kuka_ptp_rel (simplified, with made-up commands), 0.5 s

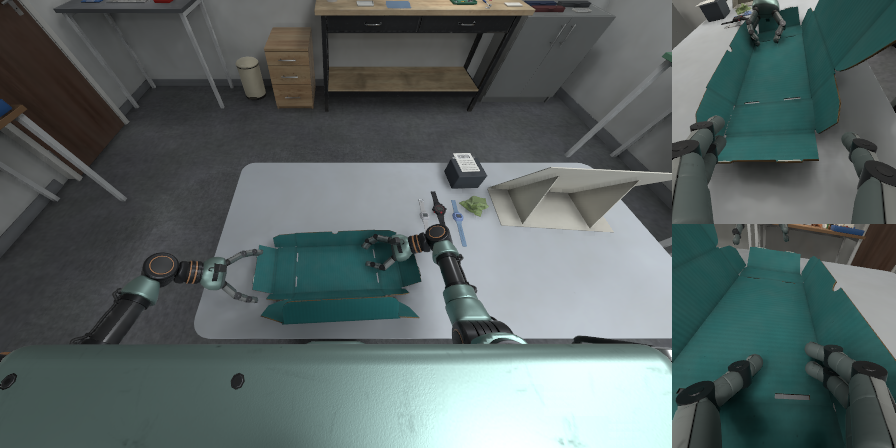R joints 10 10 66 71 -87 -24, 454 -113 21, 0 87 -49, 98 9 16, 45, tips 0 -31 145, 12 30 147, -12 31 147. L joints -20 41 101 93 -67 -13, 360 249 75, 17 -77 -62, -97 -4 -22, 125, tips 0 72 145, 12 -71 147, -12 -71 147. Torso joints 743. Base. Head 0 57. Camera 120 1 741, 54 0 -84, 0 -100 0

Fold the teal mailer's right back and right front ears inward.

R: PTP_REL {A1 0.07, A2 -0.04, A3 -0.10, A4 -0.06, A5 0.01, A6 0.00}
R: GRIP(50.9)
L: PTP_REL {A1 -4.29, A2 -8.58, A3 3.96, A4 -8.56, A5 12.01, A6 4.56}
L: GRIP(126.1)
